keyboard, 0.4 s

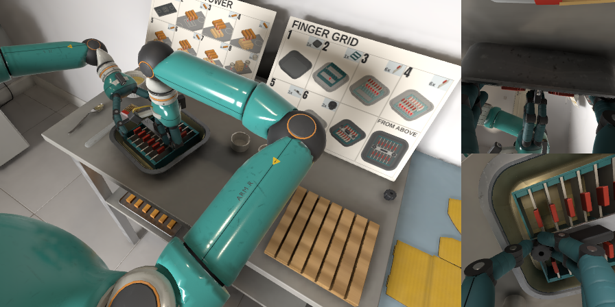R -131 534 464, -2 100 1, -53 -1 85, 12, tips 0 -15 144, 12 7 143, -12 21 148. L -220 545 555, 63 48 -61, 67 6 74, 126, tips 0 74 146, 12 -72 147, -12 -73 146. Camera 594, 3 78 63, 100 -4 0

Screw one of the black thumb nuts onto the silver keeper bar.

R> e10 x12 thumb 0 2 0 middle 0 -3 -2 L> x1 thumb 0 -2 0 index 0 -1 0
